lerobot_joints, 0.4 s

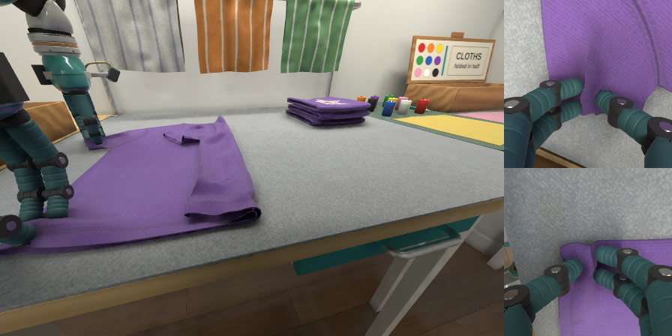R joints 128 16 -91 94 97 -74 104, 357 145 799, 0 -1 -100, 100 0 0, 10, tips 0 -14 146, 12 15 147, -12 13 147. L joints 106 53 -74 68 -90 85 -113, 637 208 799, 0 0 -100, -87 -49 0, 12, tips 0 16 146, 12 -13 147, -12 -13 147. Torso joints 370. Base. Head -15 28. Camera 181 -24 920, 85 -23 -47, -26 -97 0
{"right_j1.pos": 127.9, "right_j2.pos": 15.6, "right_j3.pos": -90.5, "right_j4.pos": 94.0, "right_j5.pos": 97.5, "right_j6.pos": -74.1, "right_j7.pos": 104.0, "right_grip.pos": 8, "right_thumb_x.pos": 0.0, "right_thumb_y.pos": -13.8, "right_thumb_z.pos": 145.7, "right_index_x.pos": 11.5, "right_index_y.pos": 14.7, "right_index_z.pos": 147.2, "right_middle_x.pos": -11.5, "right_middle_y.pos": 12.5, "right_middle_z.pos": 147.2, "left_j1.pos": 105.5, "left_j2.pos": 52.8, "left_j3.pos": -74.1, "left_j4.pos": 67.6, "left_j5.pos": -90.0, "left_j6.pos": 85.3, "left_j7.pos": -112.8, "left_grip.pos": 10, "left_thumb_x.pos": 0.0, "left_thumb_y.pos": 15.9, "left_thumb_z.pos": 146.5, "left_index_x.pos": 11.5, "left_index_y.pos": -13.0, "left_index_z.pos": 146.8, "left_middle_x.pos": -11.5, "left_middle_y.pos": -13.4, "left_middle_z.pos": 146.8, "t1.pos": 369.7, "forward.pos": 0.0, "left.pos": 0.0, "turn_left.pos": 0.0, "pan.pos": -15.1, "tilt.pos": 28.0}

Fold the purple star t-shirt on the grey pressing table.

{"right_j1.pos": 127.8, "right_j2.pos": 15.5, "right_j3.pos": -90.6, "right_j4.pos": 93.6, "right_j5.pos": 97.4, "right_j6.pos": -74.1, "right_j7.pos": 103.7, "right_grip.pos": 0, "right_thumb_x.pos": 0.0, "right_thumb_y.pos": -6.1, "right_thumb_z.pos": 145.4, "right_index_x.pos": 11.5, "right_index_y.pos": 5.5, "right_index_z.pos": 146.1, "right_middle_x.pos": -11.5, "right_middle_y.pos": 2.8, "right_middle_z.pos": 146.5, "left_j1.pos": 105.4, "left_j2.pos": 52.6, "left_j3.pos": -74.2, "left_j4.pos": 66.8, "left_j5.pos": -90.1, "left_j6.pos": 85.1, "left_j7.pos": -113.3, "left_grip.pos": 2, "left_thumb_x.pos": 0.0, "left_thumb_y.pos": 14.3, "left_thumb_z.pos": 145.3, "left_index_x.pos": 11.5, "left_index_y.pos": -4.4, "left_index_z.pos": 146.9, "left_middle_x.pos": -11.5, "left_middle_y.pos": -4.8, "left_middle_z.pos": 146.8, "t1.pos": 369.4, "forward.pos": 0.0, "left.pos": 0.0, "turn_left.pos": 0.0, "pan.pos": -15.1, "tilt.pos": 28.0}
